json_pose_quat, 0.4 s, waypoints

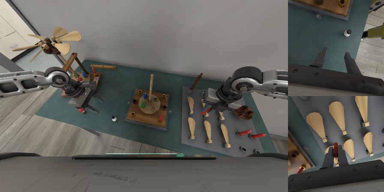R 304 -301 914, -1 -1 -100, -37 -93 1, 13. L 336 231 894, -6 -34 -94, -98 19 -1, 50. Base. Head 0 57. Camera 110 0 1334, 55 0 -84, 0 -100 0
{"right": {"position": [0.304, -0.301, 0.914], "rotation": [0.004, 0.982, -0.188, -0.003], "gripper": 0.013}, "left": {"position": [0.336, 0.231, 0.894], "rotation": [0.131, 0.627, -0.760, 0.113], "gripper": 0.050}, "base": [0.000, 0.000, 0.000], "head": [0.001, 0.994]}

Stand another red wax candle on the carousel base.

{"right": {"position": [0.390, -0.182, 0.908], "rotation": [-0.001, 0.989, -0.147, -0.002], "gripper": 0.008}, "left": {"position": [0.338, 0.355, 0.886], "rotation": [0.134, 0.630, -0.756, 0.111]}}
